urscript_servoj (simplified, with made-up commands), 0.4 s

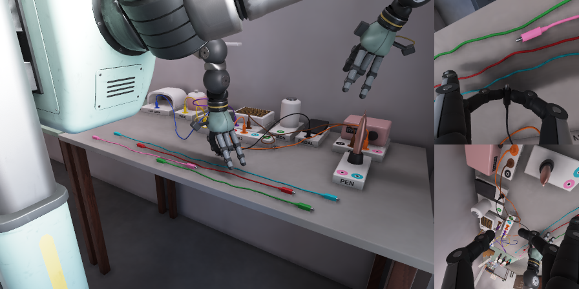R joints 127 61 -124 76 -67 42 -91, 613 -407 1062, 24 49 -84, -86 -29 -42, 40, tips 0 -30 145, 23 103 129, 0 28 146, -23 99 132. L joints 96 -5 -112 96 -63 3 76, 411 -109 811, 0 -6 -100, 42 90 -5, 9, tips 0 15 128, 23 -90 140, 0 -12 130, -23 -87 142. Torso joints 690. Base. Camera -255 -529 1180, 77 50 -39, 54 -84 -1
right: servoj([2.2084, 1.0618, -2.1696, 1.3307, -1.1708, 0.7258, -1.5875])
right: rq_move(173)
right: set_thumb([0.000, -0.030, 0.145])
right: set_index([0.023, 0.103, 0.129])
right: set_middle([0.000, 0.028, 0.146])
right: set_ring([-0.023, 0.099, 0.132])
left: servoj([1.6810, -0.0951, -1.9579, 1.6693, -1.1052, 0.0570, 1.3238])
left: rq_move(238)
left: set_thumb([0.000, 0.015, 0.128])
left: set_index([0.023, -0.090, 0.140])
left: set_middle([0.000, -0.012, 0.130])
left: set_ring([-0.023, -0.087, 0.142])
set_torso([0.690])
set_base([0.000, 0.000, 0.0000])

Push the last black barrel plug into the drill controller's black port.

right: servoj([2.4365, 1.3415, -2.2640, 1.4390, -1.2995, 0.7351, -2.3333])
right: rq_move(174)
right: set_index([0.023, 0.102, 0.129])
right: set_ring([-0.023, 0.104, 0.128])
left: servoj([1.7823, -0.0427, -1.9033, 1.6487, -0.9109, 0.1367, 0.8708])
left: rq_move(255)
left: set_thumb([0.000, 0.012, 0.127])
left: set_index([0.023, -0.092, 0.138])
left: set_middle([0.000, -0.007, 0.128])
left: set_ring([-0.023, -0.085, 0.142])
set_torso([0.688])
set_base([0.000, 0.000, -0.0001])
